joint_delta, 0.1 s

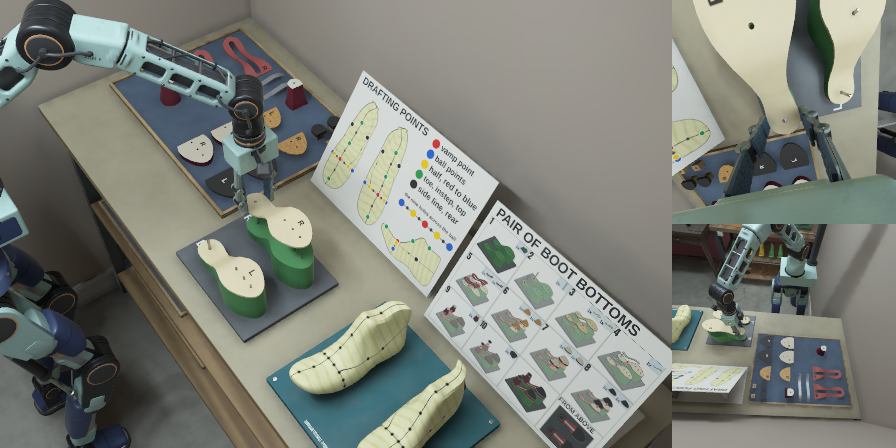R joints 33 44 0 78 0 58 -123, 522 -320 121, -1 1 -100, -100 0 1, 53. Torso joints 412. Base. Camera 8 -1260 1323, 39 50 -77, 79 -61 1

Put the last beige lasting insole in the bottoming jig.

R502511500504498482499487
